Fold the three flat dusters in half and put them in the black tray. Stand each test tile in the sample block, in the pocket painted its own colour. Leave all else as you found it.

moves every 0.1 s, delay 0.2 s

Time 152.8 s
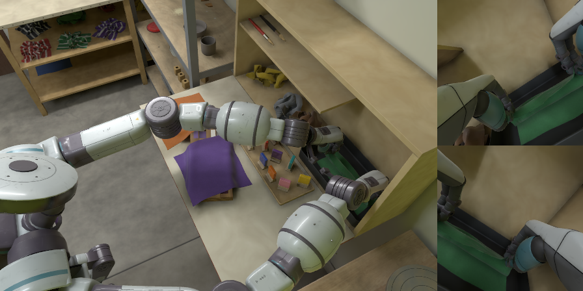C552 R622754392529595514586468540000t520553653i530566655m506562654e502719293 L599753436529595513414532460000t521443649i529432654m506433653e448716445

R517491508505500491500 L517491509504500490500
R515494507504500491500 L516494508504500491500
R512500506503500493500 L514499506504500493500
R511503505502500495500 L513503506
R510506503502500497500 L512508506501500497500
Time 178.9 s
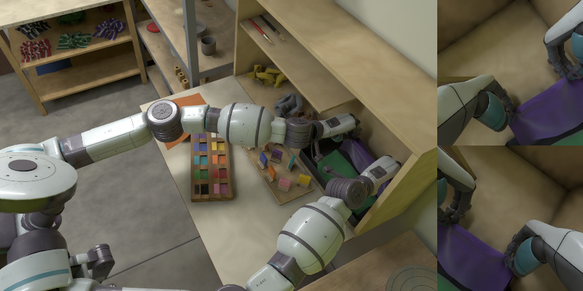C552 R631735397555579528570438536000t524552651i531571654m507568653e502721292 L612735438557579523427561469000t522448651i530429655m506434652e449718442

hold
hold
hold
hold
hold
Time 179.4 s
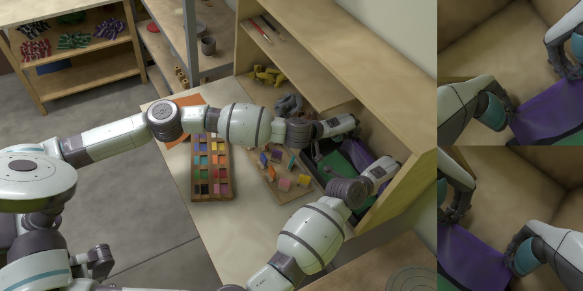C552 R631735397555579528570438536000t524552651i531571654m507568653e502721292 L612735438557579524427561469000t522448651i530429655m506434652e449718442

hold
hold
hold
hold
hold
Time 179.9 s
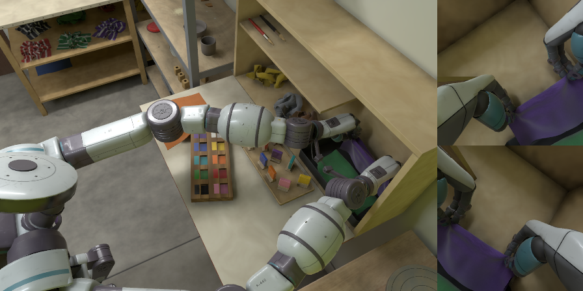C552 R631735397555579528570438536000t524552651i531571654m507568653e502721292 L612735438557579524427561469000t522448651i530429655m506434652e449718442

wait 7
R499504500 L499505502
R499508500 L499509502e498501504
R499513499 L498513502
R498514499 L497513501
R496513498499500502500 L495513500499499502500
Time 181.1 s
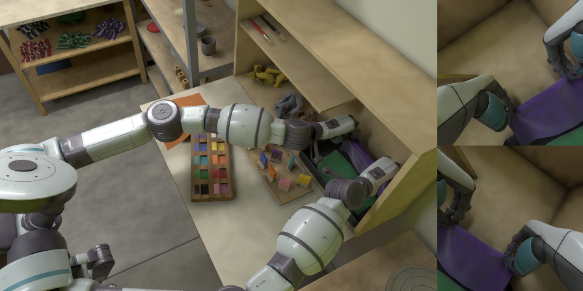C552 R631737397555579528570438536000t524552651i531571654m507568653e502722292 L612737438557579524427562469000t522448651i530429655m506434652e449718443

R492511497498500504500 L492512499499499504500
R488510495498500504500 L488510497498500505500
R485510493498500505500 L485510496498500505500
R484511493498500505500 L483511496498500505500
R484511493497500505500 L483512496498500505500
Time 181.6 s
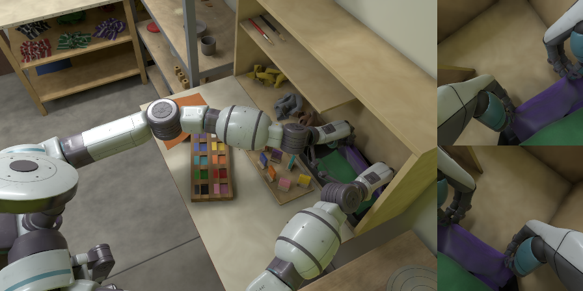C552 R627744395552582526573442537000t524552651i531571654m507568653e502724289 L608743436553582522425558468000t522448651i530429655m506434652e448720446

R484512494497500507500 L484513496497500507500e493498512
R485513494496500508500 L484513496496500508500e496497509
R485513493495500509500 L484513495496500510500e496496506
R484515492495500510500 L484515494496500510500e497499505
R485514493495500510500 L485515495496499510500
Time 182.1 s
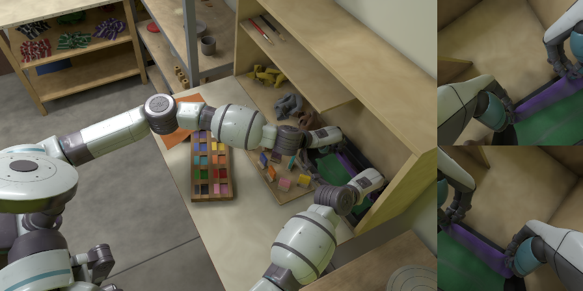C552 R619750392543588522578452540000t524552651i531571654m507568653e501724283 L600750433544588518419548466000t522448651i530429655m506434652e445720452

R486514493495500510500 L485515496496499510500
R488512495495500510500e500494502 L487512497496500510500
R490510496496500509500e500493503 L490510498496500510500
R494505497497500506500 L493505500
R497502498 L497502501
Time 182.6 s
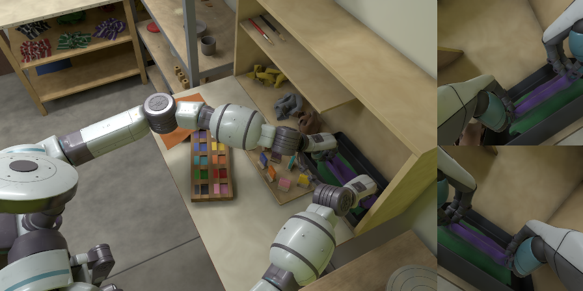C552 R612757389528595514584469543000t524552651i531571654m507568653e501722281 L593757430530595513413532463000t522448651i530429655m506434652e444720453

L498501501499500501500
hold
hold
R501502501499500502500t500518493i498484494m500495498 L501502503499500502500
R502503501498500505500t500515495i498486495m500496499 L502503503499500505500t502486495i500514495m500502500
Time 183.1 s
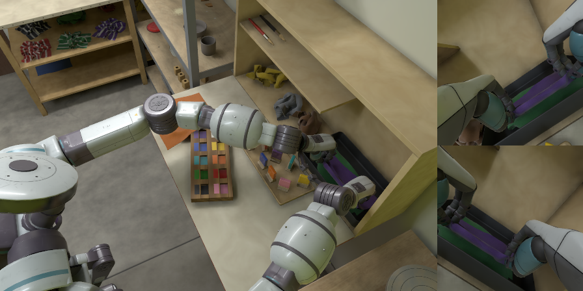C552 R611758388525596512586472544000t524552651i531571654m507568653e501721282 L591758429526596510411528463000t522448651i530429655m506434652e445720453

R503504502497500506500t499509496i499490496m500498499 L503504504498499506500t501498499i500506498m500497501
R503504501497500506500t499499500i499496499m500502501 L502504503498499506500t500507502i500499500m500494502
R503502501498500504500t498489502i500503500m499507502 L502502504498500504500t499512502i499495500m500490502
R502500501499500503500t498491502i499502500m499504501 L502500503499500503500t499510502i499498500m500495501
R502499503499500502500t498488502i500506500m499506501 L502499502499500502500t500508501i500496500m500496500
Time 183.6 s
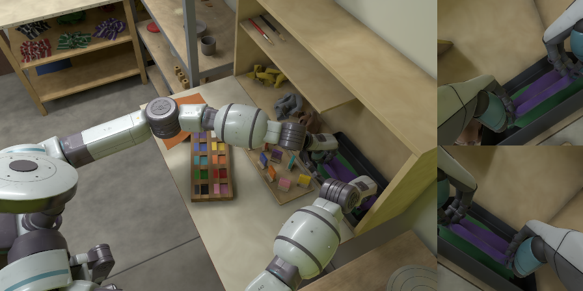C552 R611760388517598509587481545000t523551651i530570655m506569653e502720287 L592760430518598508410520461000t522451652i530430654m506430654e447720448

R502499503t500497501i500502500m500501500 L503499501499500502500t500502500i500499500m500499500
R503499502499500501500t500496500i500504500m500504500 L503499501t500504500i500495500m500496500
R503498501499500502500t501500500i500501500m500501500 L503499501499500502500t500501500i500498500m500498500
R502498501499500502500t500496500i500504500m500504500 L502498501t500504500i500496500m500496500
R501497501t500499500i500501500m500501500 L502497501t500501500i500499500m500498500
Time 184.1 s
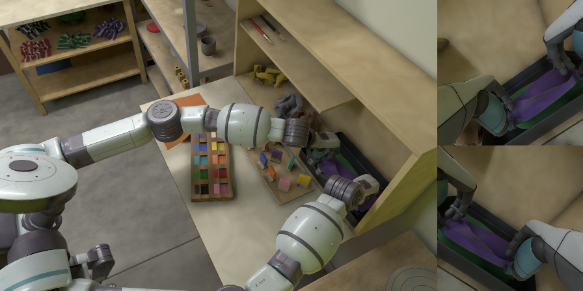C552 R613759389514599507588484545015t521540653i530576655m505576654e502719291 L593759431515599506409516462017t521461653i530424654m506424654e449720444

R499494500t500496500i500504500m500504500 L500494500t500504500i500495500m500495500
R497489500500500499500t500499500i500501500m500501500 L498489498501500499500t500501500i500498500m500499500
R495482498501500498500t500496500i500504500m500504500 L495482497501500498500t500505500i500496500m500496500
R494477497501500497500t500499500i500501500m500501500 L493477497501500498500t500502500i500499500m500499500e493487511
R493473496t500496500i500504500m500504500 L492473498501500498500t500505500i500496500m500495500e493485511
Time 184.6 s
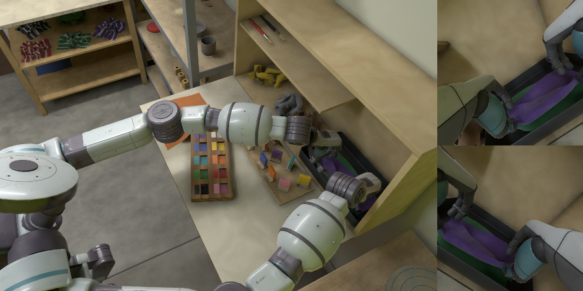C552 R612756389514599507588485545022t521537653i530579654m505579655e502718292 L593756430514599506409516461024t521464653i530419654m506419654e449719442

R492474497501500498500t500499500i500501500m500501500 L492473496501500498500t500501500i500499500m500499500e494485509
R493476497502500498500t500496500i500504500m500504500 L494476497501500498500t500504500i500496500m500496500e493488508
R495480497502500498500t500494500i500506500m500506500 L495481497501500498500t500507500i500493500m500494500e494490507
R497489498t500490500i500509500m500509500 L497489498t500510500i500490500m500490500
Rt500490500i500510500m500510500 Li500492500
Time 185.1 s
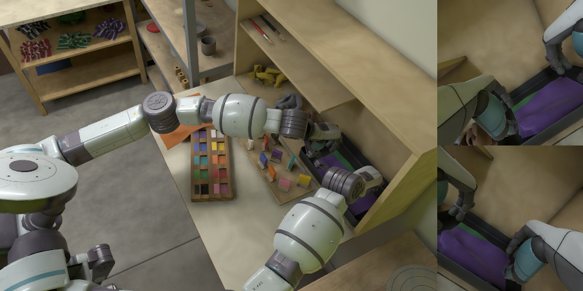C552 R609744388518598509587480545030t521533653i530583654m505584655e501714287 L590744429518598508410520462033t521469653i530415654m506415654e446712447

hold
hold
Ri500501500
R495498500t501499500i500501500 L494499500t501502500i500499500m500499500
R486498499499501501500t501498500 L485498500499499501500
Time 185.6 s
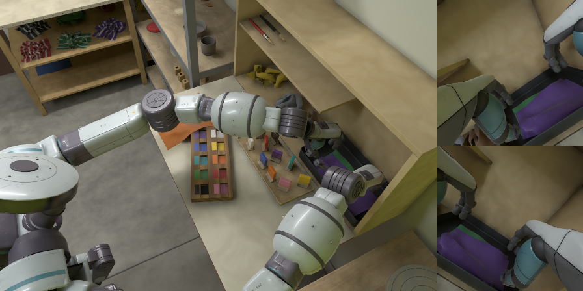C552 R609742387518598510587479545052t521522653i530594655m505595655e501713286 L590742429519598508410521462051t521478653i530406654m506406654e446711448

R475497499498501502500i500502500m500502500 L475497502498499502500t500502500i500498500m500498500
R468495499498501503500t500498500 L468495502498499503500
R464495498499501503500t500498500i500502500e495491481 L462495502499499503500t500502500i500498500m500498500e480493532
R461496499499501503500 L459495500499499503500e478490532
R459496499499501504500t500498500i500502500m501502500 L457496501498499504500t500503500i500498500m500498500
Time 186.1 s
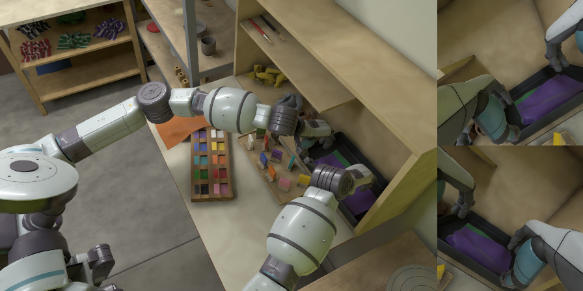C552 R599741387516598507588482544056t522520653i530596655m505596655e500711281 L579741429516598507410518460055t521480653i530404654m506404654e441710457

R457496500498501504500 L457496503498499504500t500502500
R458497502498501504500t500498500i500502500m500502500 L457497505498499504500t500502500i500498500m500498500
R459498504t500498500 L458498507498499504500e475495528
R461498506499500503500 L459499509e475496527
R462499509499500503500 L460499512499500503500e475497526
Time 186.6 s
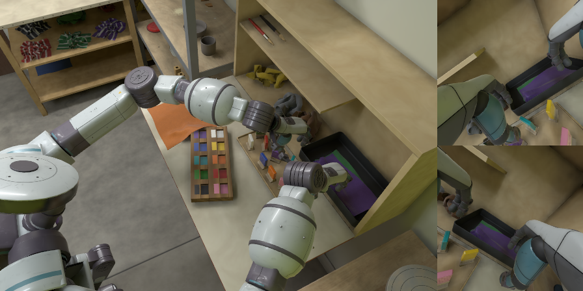C552 R578739387512599505590487542060t521518653i530598654m506599655e497708271 L558739430512599505410513458060t521482653i530402654m506401654e429707473

R461500513499500503500 L460501514499500503500e472499527
R460500517499499503500 L459500518499500503500
R458500520499499503500 L457500521499501503500
R456501523 L455500523499501503500
R455500526499499502500e501489514 L455501526499501503500e461502530
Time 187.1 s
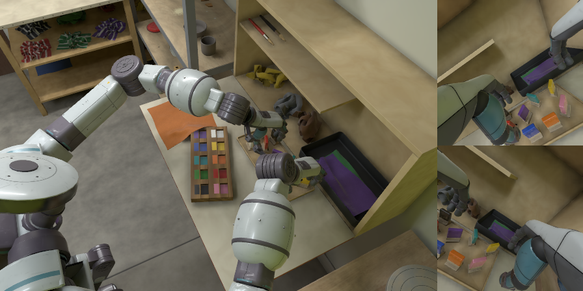C552 R558739392508600504590491543062t521517653i530599654m505599655e496705269 L537739437509600504410510458061t521483653i530401654m506401654e415706487

R455500527498499502500 L455501528e459501527
R454500529498499502500 L454500531499500503500e456504527
R454501531499499502500 L454500531498500503500e454506526
R455501533499499502500 L455501533e452505524
R456501533499500502500 L455501533499501502500e451506522
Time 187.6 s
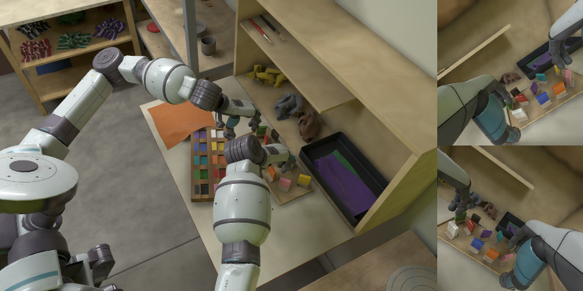C552 R535739405506600502590494544062t521517653i530599654m505599655e497701277 L514739450506600503409507459061t521483653i530401654m506401654e395708502

R456501533499500502500 L455501534499501503500e451505519
R456502534499499502500 L456501534
R458501534499499502500 L459501534499501502500
R460501534499499502500 L460501533499501502500
R462501533 L462502533499500503500e457507509
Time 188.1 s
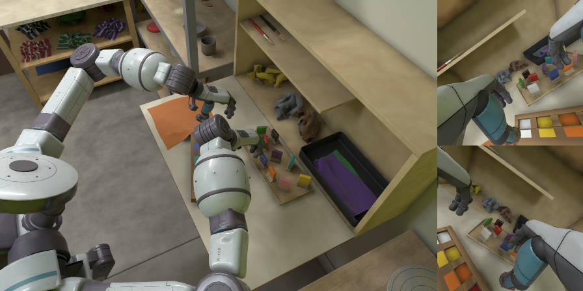C552 R513740422503600501589497545062t521517653i530599654m505599655e498696292 L492739467503600501408504460061t521483653i530401654m506401654e371711512

R464501532499499502500 L464501532499500503500e458505507
R466501531 L466502532e459505505
R466503531 L466504533
R466505533 L465509535
R465506535 L464512537
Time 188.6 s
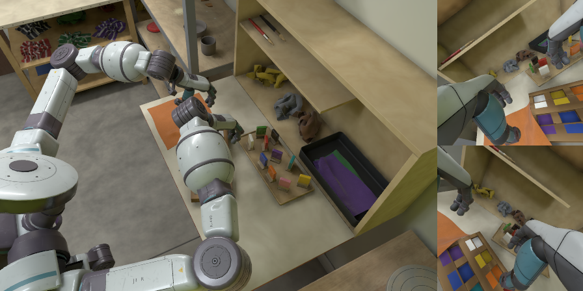C552 R495740438500600500589500546062t521517653i530599654m505599655e497693311 L474740483500600500408500461061t521483653i530401654m506401654e349715517

R466508535e491497541 L464516538
R467509534e489496541 L465518538
R470509532e489498538 L468520535
R473510529e489500535 L472520531
R478510525 L478520525
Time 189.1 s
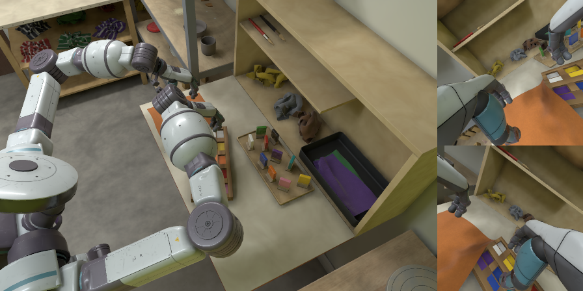C552 R478744455500600499589500546062t521517653i530599654m505599655e493691331 L456747502500600500408500461061t521483653i530401654m506401654e326722517

R483508520 L484520519
R489506515 L491518513
R494506510 L495517507
R497506507 L498516504
R498506506 L499516503
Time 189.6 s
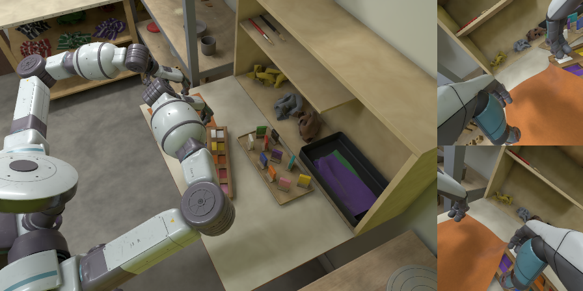C552 R469748466500600499589500546062t521517653i530599654m505599655e488691346 L448757512500600500408500461061t521483653i530401654m506401654e312726515

R498505505 L499516502
R498505505 L499514501
R498504504 L500510501
R498505503 L500507500
R498504503 L500505500
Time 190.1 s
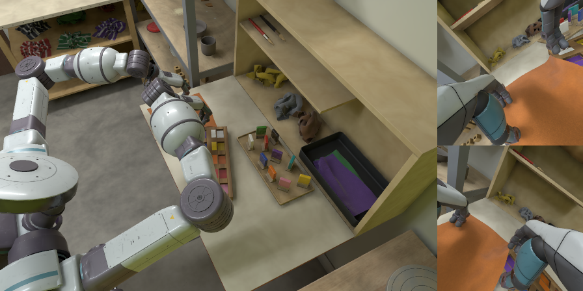C552 R468750468500600499589500546062t521517653i530599654m505599655e487693349 L447764513500600500408500460061t521483653i530401654m506401654e309728515

R499504503 L500504500
R499502502 L500503500
hold
hold
Lt500501500
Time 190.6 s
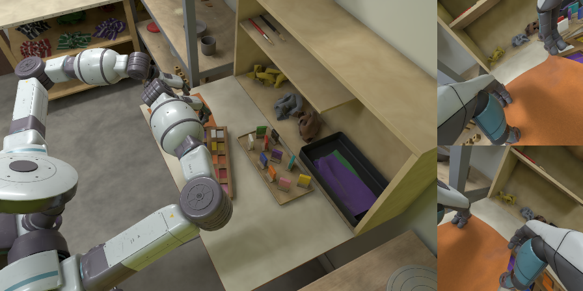C552 R467752470500600500589500546062t521517653i530599654m505599655e487694350 L447766513500600500408500460061t521483653i530401654m506401654e309728515

hold
R500500501
R499501503 L499502503
R497502506 L498502506
R496503509 L496502509
R495503511 L495502510m500499500
R495504512 L494502511m500499501
R494504512 L494502512
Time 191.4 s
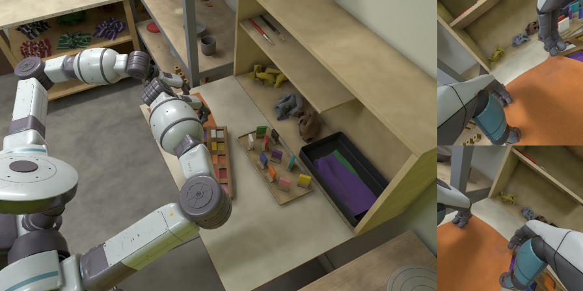C552 R466752471500600500589500546062t521517653i530599654m505599655e486694352 L446766515500600500408500461062t522483653i530401654m506401654e308728515

R495504512 L494502512m500499501
R495504512 L494502512
R495504512 L495502512
R495504511 L495502511
R496503509 L496502509
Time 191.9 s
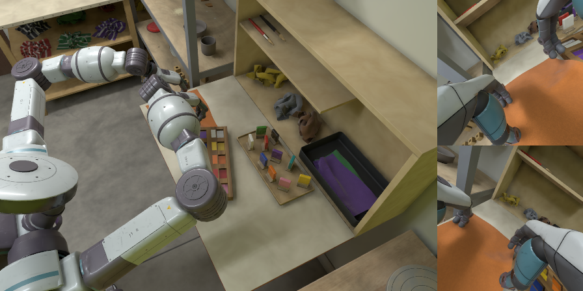C552 R464754477500600499589500546062t521517653i530599654m505599655e484695358 L444766520501600500408501461062t522484653i530401654m506401655e305729514

R497503507 L496502508500500501500
R498501505
hold
Lm499499500
hold
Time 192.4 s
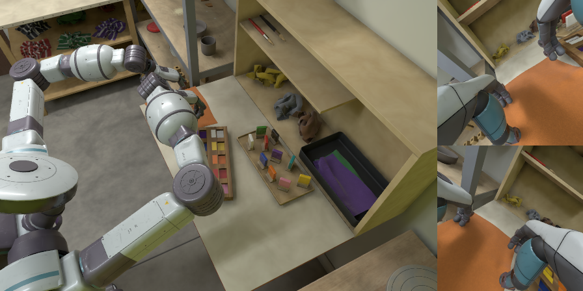C552 R462755481500600499589500546062t521517653i530599654m505599655e482696362 L442766524500600500408501461062t522484653i530401654m506401655e304729513

hold
R500504501
R500508501
R500512502
R500513503
R500514503
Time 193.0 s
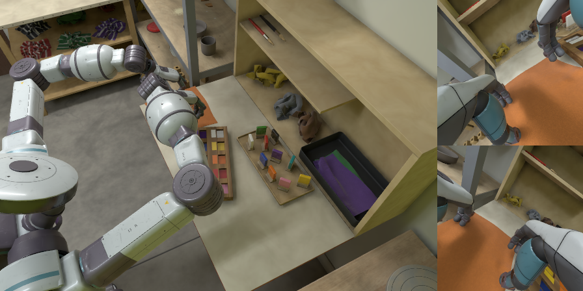C552 R462757482500600500589500546062t521517653i530599654m505599655e482697363 L442766524500600500408500461062t522484653i530401654m506400654e304729513

R500513502
R500512502 Lt500499500
R500511502e503514502 L499502501
R500510501e504520502
R501508500e505521501
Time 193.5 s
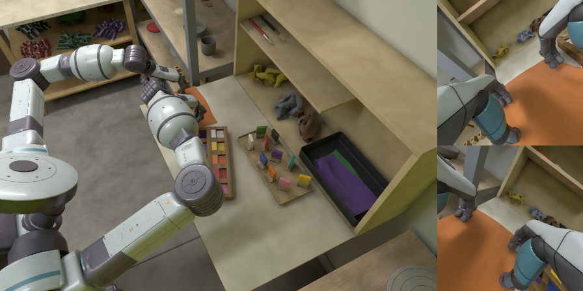C552 R461763483500600500589500546062t521517653i530599654m505599655e482700364 L442766524500600500408500461062t522483653i530401654m506400654e304729513

R501506500e503512500 Lt499500500
R500505500e501504500
hold
hold
Lm500500501
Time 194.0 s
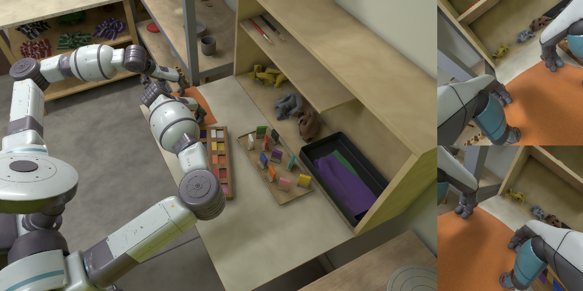C552 R462766483500600500589500546062t521517653i530599654m505599655e483707364 L442766524500600500408500461062t522483653i530401654m506400654e304729513

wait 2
Rt500501500i500499500m500499500
Rt500507500i500496500m500498500 Lt501493500i500504500m500503500
Rt501512499i500493500m500496499 Lt501486499i500509499m500505499
Rt501514498i500491499m500495499 Lt501482498i500512499m500507499
Rt501520496i500487498m500492498 Lt501479496i500514498m500510498
Rt501512498i500490499m500493499 Lt501487498i500509499m500508499
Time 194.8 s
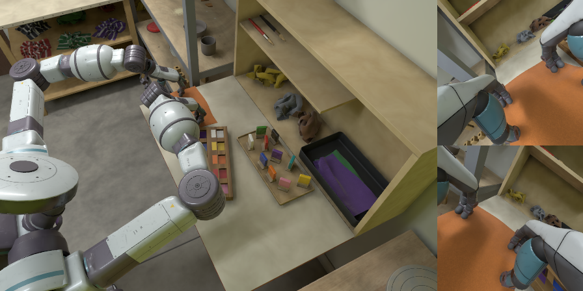C552 R462766483500600500589500546055t521522653i530596655m506597655e483707364 L442766524500600501408501461054t522478653i530405654m506402655e304729513

Rt500507499 Lt500495500m500507500
Rt499486503i500507502m500502502 Lt499502501
Rt499490502i500504501m500503501 Lt499504501i500499501
Rt499490502i500505501m500501501 Lt499507501i500496501m500500501
Rm500499500 Lt499510502i500494502m500498501
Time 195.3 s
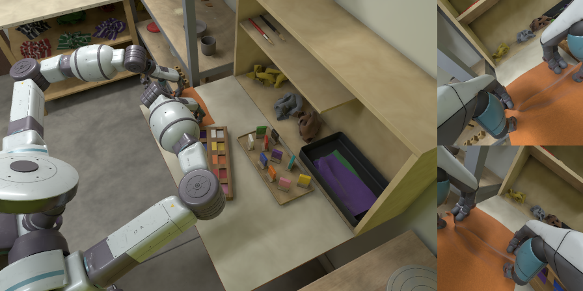C552 R462767483500600500589500546031t522536651i530586654m506589653e483707364 L442766524500600500408500461025t522461651i530418653m506412654e304729513

Rt500497501i500503501 Lt500510502i500494501
Rt500497500 Lt500507501i500495501
Rt500497500i500502500 Lt500505501m500498501
Lt500505500i500496500
Rt500499500 Lm500498500
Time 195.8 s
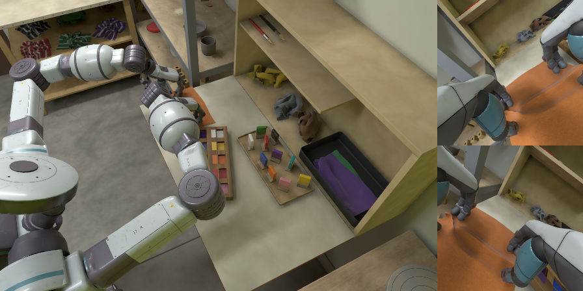C552 R461766483500600500589500546043t521527653i530590655m506590654e483707364 L442766524500600500408500461039t521471653i530412654m506411654e304729513

Rt500503500i500498500m500497500 Lt500499500i500501500m500501500
Rt501509499i500494499m500498500 Lt500495500
Rt501518497i500488498m500495499 Lt501487498i500507499m500503499
Rt502524494i499484496m500493498 Lt502480496i500511498m500506499
Rt502522494i499485497m500491498 Lt503473493i500517496m500509498
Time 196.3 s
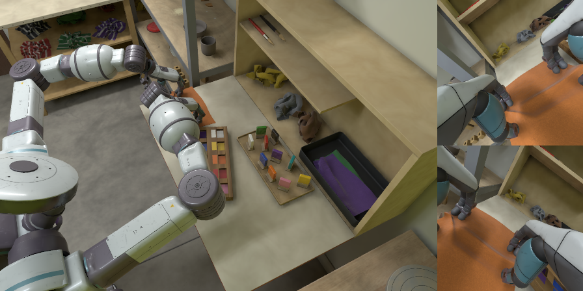C552 R461767483500600500589500546040t521528653i530589655m506588654e483707364 L442766524500600500408500461041t521473653i530411654m506411654e304729513

Rt501513497i500491498m500493499 Lt501483495i500511497
Ri500495499m500495499 Lt501488497i500509498m500507499
Rt499499501i500499500m500497500 Lt499498500i500503500
Rt499499501i500498500m500497500 Lt500498500i500503500m500504500
Rt499497502i500499501m500498501 Lt499499501i500503500m500503500
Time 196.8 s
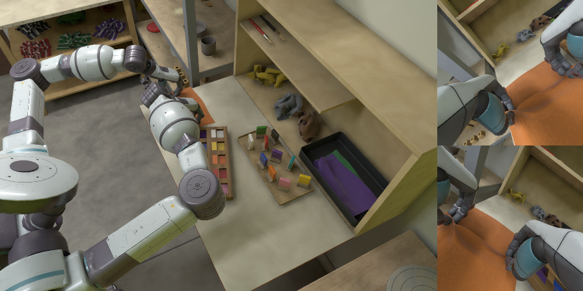C552 R462767483500600500589500546002t524552648i529572651m506579652e483707364 L442766524500600500408500461002t524447647i530427651m506420652e304729513

Rt500501500i500497500m500497500 Lt500497500i500504499m500504500
Rt500502500 Lt500498500
Rt501508498i500494499m500496500 Lt500493498i500507498m500505499
Rt501507498 Lt500494498
Rt501513495i500490497m501495499 Lt501488496i500511497m500505499
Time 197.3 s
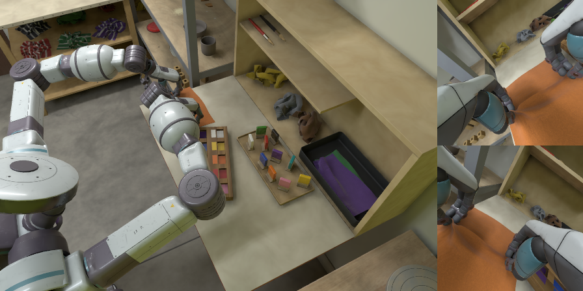C552 R462767483500600500589500546001t523551649i529570652m506574652e483707364 L442766524500600500408500461000t523447649i530428652m506426653e304729513

Rt501514494i500489496m501495498 Lt501486494i499512496m500505498
Rt501516494i500488496m500495498 Li499513496m500506498
Lt501485494
Rt502516494i499487495m500498500
Rt502517494i499486495m500497500 Lt502484494i500514495m500505499
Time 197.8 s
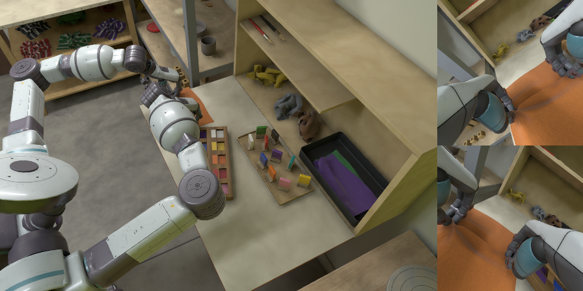C552 R462767483500600500589500546000t523553649i530569653m506568651e483707364 L442766524500600500408500461000t523447649i529429653m506429652e304729513

Ri499485495
Rt502517493m500497499 Lt502483493i500515495m500506498
Rt502518493i500484494m500496499
Rt502519492i500483494 Lm501506497
Rm501496499 Lt502482493i499515494
Rm501496498 Lm501506498
Rt502520491i498483493
Rm500496498 Li499516494
Lt502481492m500507497
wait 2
